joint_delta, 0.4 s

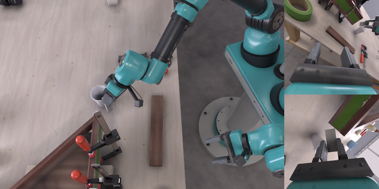R joints -22 45 88 -58 27 115, 794 -19 1050, 59 10 -80, 61 60 52, 28. L joints 18 8 131 126 23 44, 509 284 1050, 84 -24 -49, -1 -91 41, 59. Camera 758 446 1923, -9 -45 -89, -95 30 -6

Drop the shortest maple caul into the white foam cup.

R580458580096414504472 L500500500501500499500
